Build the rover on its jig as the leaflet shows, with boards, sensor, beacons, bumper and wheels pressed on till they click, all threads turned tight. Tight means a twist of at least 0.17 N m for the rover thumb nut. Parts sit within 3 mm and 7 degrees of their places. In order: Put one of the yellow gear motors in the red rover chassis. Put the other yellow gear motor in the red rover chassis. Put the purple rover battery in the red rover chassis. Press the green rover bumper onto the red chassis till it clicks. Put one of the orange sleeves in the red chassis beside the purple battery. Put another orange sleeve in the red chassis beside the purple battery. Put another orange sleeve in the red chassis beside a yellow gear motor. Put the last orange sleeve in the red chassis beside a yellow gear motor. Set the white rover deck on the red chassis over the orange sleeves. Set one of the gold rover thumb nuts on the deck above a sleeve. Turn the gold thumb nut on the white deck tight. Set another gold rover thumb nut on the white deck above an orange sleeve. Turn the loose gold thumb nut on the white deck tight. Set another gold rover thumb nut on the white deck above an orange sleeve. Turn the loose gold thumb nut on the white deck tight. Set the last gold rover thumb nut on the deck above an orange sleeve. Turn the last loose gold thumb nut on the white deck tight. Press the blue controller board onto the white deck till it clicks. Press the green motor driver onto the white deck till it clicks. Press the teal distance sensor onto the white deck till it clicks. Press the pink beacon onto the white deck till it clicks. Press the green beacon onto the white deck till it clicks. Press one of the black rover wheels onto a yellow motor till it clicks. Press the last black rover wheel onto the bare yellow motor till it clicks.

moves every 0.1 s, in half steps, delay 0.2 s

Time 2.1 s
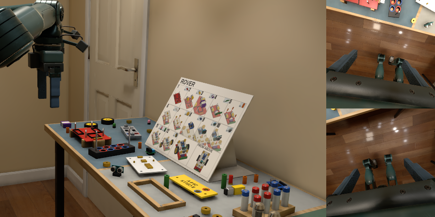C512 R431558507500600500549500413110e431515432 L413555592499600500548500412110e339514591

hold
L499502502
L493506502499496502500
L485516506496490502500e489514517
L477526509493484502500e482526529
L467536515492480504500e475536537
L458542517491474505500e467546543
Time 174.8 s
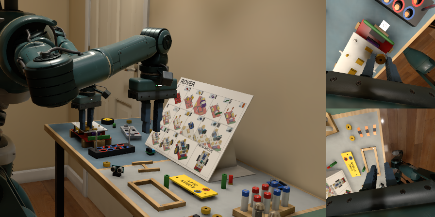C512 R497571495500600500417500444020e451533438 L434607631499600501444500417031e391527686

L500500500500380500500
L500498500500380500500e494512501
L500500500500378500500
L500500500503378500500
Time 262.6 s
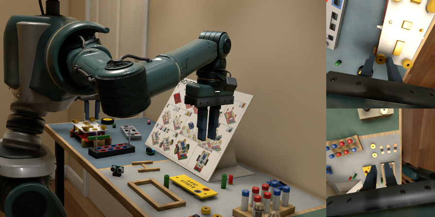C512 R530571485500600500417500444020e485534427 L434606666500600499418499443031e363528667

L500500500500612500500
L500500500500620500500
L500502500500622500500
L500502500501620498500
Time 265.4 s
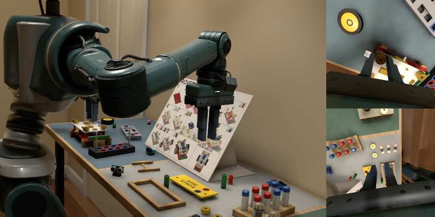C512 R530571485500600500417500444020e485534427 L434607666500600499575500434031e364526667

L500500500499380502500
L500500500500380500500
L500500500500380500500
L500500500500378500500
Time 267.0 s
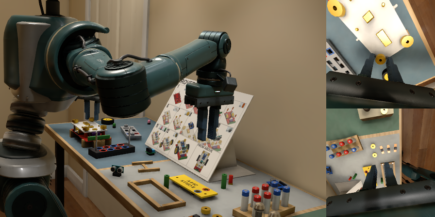C512 R530571485500600500417500444020e485534427 L434607666499600500401499516031e364526667

L500500500500380500500
L502500501500388500500
L500500500500428500500
L500500500
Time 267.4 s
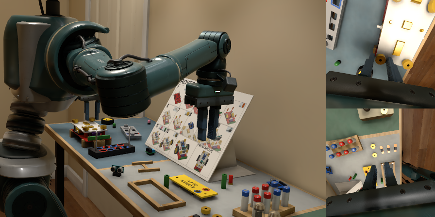C512 R530571485500600500417500444020e485534427 L434607666500600499418499442031e364526667

L500500500500496500500
hold
hold
L500500500500550500483
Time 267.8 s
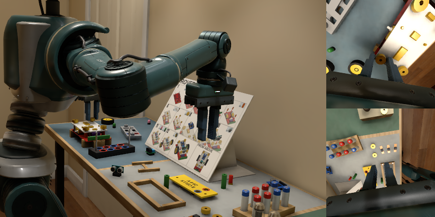C512 R530571485500600500417500444020e485534427 L434607666500600499433499426031e364526667

L500500500500600500500
L500500500500620500500
L500500500501622498500
L500500500501622498500
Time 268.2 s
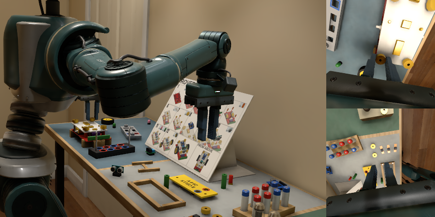C512 R530571485500600500417500444020e485534427 L434607666499600499407499464024e364526667

L500500500501620498500
L500500500500620500500
L500500500498620499500
L500500500500622497500
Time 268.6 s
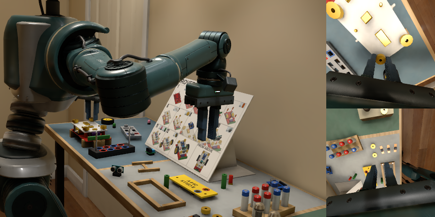C512 R530571485500600500417500444020e485534427 L434607666499600500414499550023e364525668

L500500500500622497500
L500500500498622499500
L500500500500620500500
L500502500500620500500
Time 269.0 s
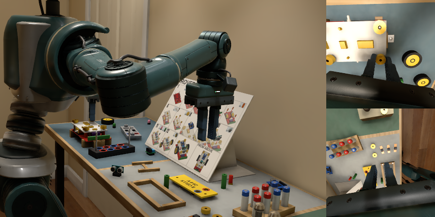C512 R530571485500600500417500444020e485534427 L434607666499600500486500599023e364525668

L500502500498622499500
L500502500498622499500
L498502499500620500500
L498502499500620500500
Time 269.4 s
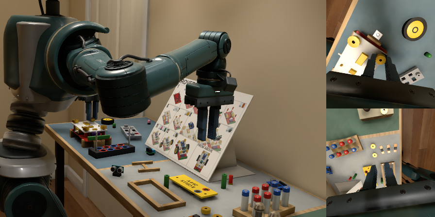C512 R530571485500600500417500444020e485534427 L434607666499600499569501573023e364525668

L500502500500622500500
L500502500500622497500e497506500
L500502500500620497500
L500502500501620498500
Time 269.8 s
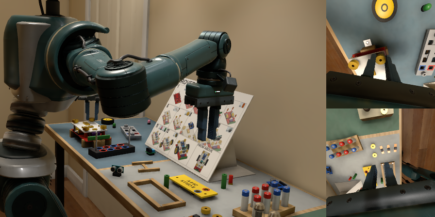C512 R530571485500600500417500444020e485534427 L434607666499600500600501492023e365525668

L500502500500622500500
L500502500500622500500
L500502500500610500510
L500502500498554499507
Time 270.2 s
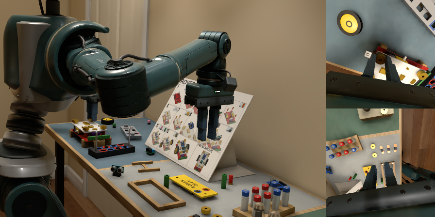C512 R530571485500600500417500444020e485534427 L434607666499600500556500417023e364525668

L500502500498496499500
L500500500500466500500
L500498500502460501500
L500500500500458500500
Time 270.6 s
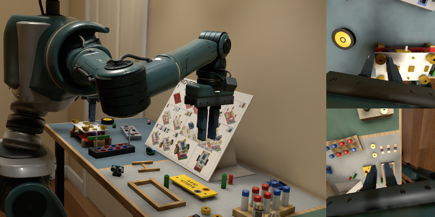C512 R530571485500600500417500444020e485534427 L434607666499600499531499405030e364525668

L500500500500454500500
L500500500500426500500
L500500500500398500500
L500500500500384500500
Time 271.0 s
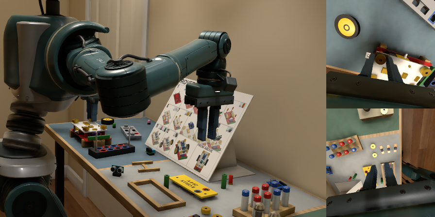C512 R530571485500600500417500444020e485534427 L434607666499600499562500421030e364525668

L500500500500380500500
L500500500499378502500
L500500500499378502500
L500500500500380500500
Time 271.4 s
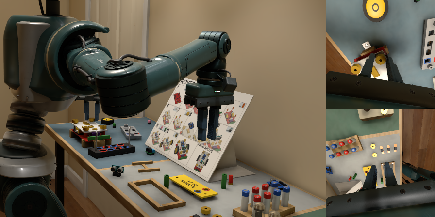C512 R530571485500600500417500444020e485534427 L434607666500600500600500496030e364525668

L500500500500380500500
L500498500500380500500
L500498500500380500500
L500500500499378502500
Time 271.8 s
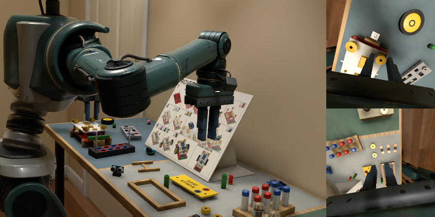C512 R530571485500600500417500444020e485534427 L434607666500600499566501575030e364525668

L500500500499378502500
L501500498500380500500
L500500500500380500500
L500500500500378500500e497506500
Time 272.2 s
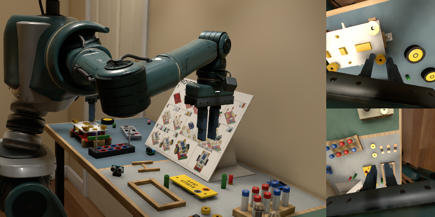C512 R530571485500600500417500444020e485534427 L434607666499600499482501598030e364525668

L500500500499378502500
L501500498499380502500
L500500500499380502500
L500500500502380501500
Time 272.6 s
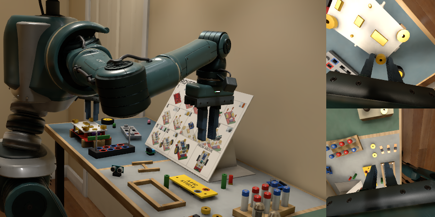C512 R530571485500600500417500444020e485534427 L434607666500600499412500547030e364525667

L499500502502378501500
L500500500499378502500
L500500500499394502483
L500500500500480500500
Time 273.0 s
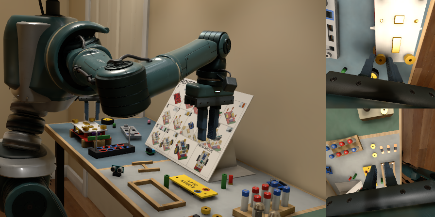C512 R530571485500600500417500444020e485534427 L434607666499600500408499461030e364525668

L500500500501568498500
L500500500501612498500
L500500500500620500500
L500500500500622500500
